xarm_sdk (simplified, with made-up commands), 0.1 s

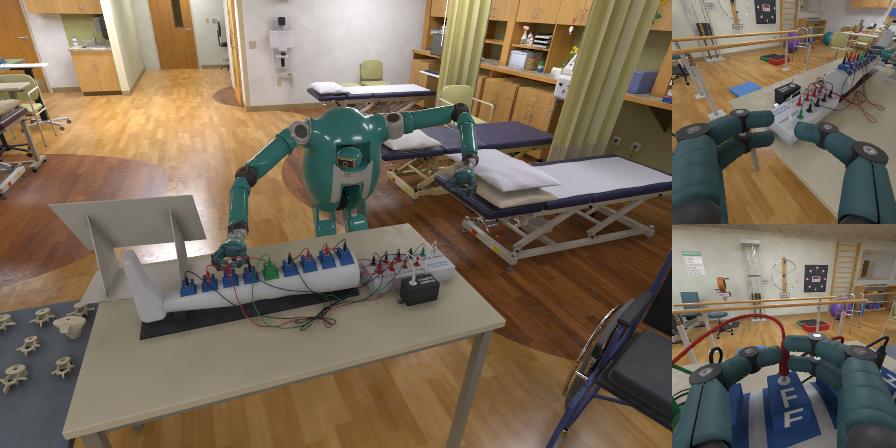R 689 -624 187, 97 -23 2, -24 -97 3, 2, tips 0 -10 129, 12 8 130, -12 10 130. L 524 310 253, 69 -67 -28, -70 -72 -1, 19, tips 0 19 130, 12 -17 130, -12 -17 130. Base. Camera 1744 -628 912, -83 28 -49, 31 95 2
right.set_servo_cartesian([688.6, -624.0, 186.6, 51.8, -87.9, 114.5])
right.set_gripper_position(13)
right.move_thumb(0.0, -10.3, 128.7)
right.move_index(11.5, 7.8, 130.1)
right.move_middle(-11.5, 9.7, 130.1)
left.set_servo_cartesian([524.0, 309.9, 253.0, -177.4, -73.8, -46.6])
left.set_gripper_position(126)
left.move_thumb(0.0, 18.7, 129.6)
left.move_index(11.5, -17.3, 130.5)
left.move_middle(-11.5, -17.0, 130.5)
base.move(0.0, 0.0, 0.0)

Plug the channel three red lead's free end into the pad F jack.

right.set_servo_cartesian([688.6, -624.1, 181.3, 53.2, -88.1, 113.2])
right.set_gripper_position(0)
right.move_thumb(0.0, 6.5, 116.4)
right.move_index(11.5, -6.3, 120.8)
right.move_middle(-11.5, -5.5, 121.6)
left.set_servo_cartesian([524.2, 309.9, 252.8, -177.5, -73.8, -46.6])
left.set_gripper_position(125)
left.move_thumb(0.0, 18.6, 129.7)
left.move_index(11.5, -17.7, 130.5)
left.move_middle(-11.5, -17.4, 130.6)
